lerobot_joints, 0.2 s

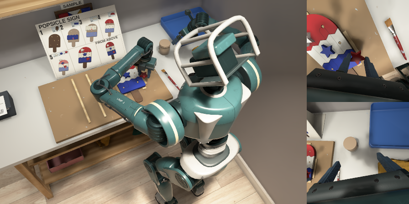R joints 59 57 -42 122 -117 96 45, 479 -256 160, 50 5 -87, 9 -100 0, 110. L joints 80 18 -78 96 -99 100 23, 436 22 76, 0 0 -100, -81 -59 0, 39. Torso joints 363. Base. Camera -318 565 1158, 44 -36 -82, -59 -81 4
{"right_j1.pos": 58.8, "right_j2.pos": 56.9, "right_j3.pos": -41.7, "right_j4.pos": 121.8, "right_j5.pos": -116.6, "right_j6.pos": 96.2, "right_j7.pos": 45.0, "right_grip.pos": 100, "left_j1.pos": 79.7, "left_j2.pos": 17.7, "left_j3.pos": -78.4, "left_j4.pos": 95.8, "left_j5.pos": -98.9, "left_j6.pos": 99.6, "left_j7.pos": 22.5, "left_grip.pos": 36, "t1.pos": 362.9, "forward.pos": 0.0, "left.pos": 0.0, "turn_left.pos": 0.0}

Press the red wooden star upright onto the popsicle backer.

{"right_j1.pos": 58.8, "right_j2.pos": 56.9, "right_j3.pos": -41.6, "right_j4.pos": 121.8, "right_j5.pos": -116.6, "right_j6.pos": 96.1, "right_j7.pos": 44.9, "right_grip.pos": 100, "left_j1.pos": 79.0, "left_j2.pos": 24.0, "left_j3.pos": -78.6, "left_j4.pos": 100.5, "left_j5.pos": -98.7, "left_j6.pos": 98.8, "left_j7.pos": 12.5, "left_grip.pos": 27, "t1.pos": 362.9, "forward.pos": 0.0, "left.pos": 0.1, "turn_left.pos": 0.0}
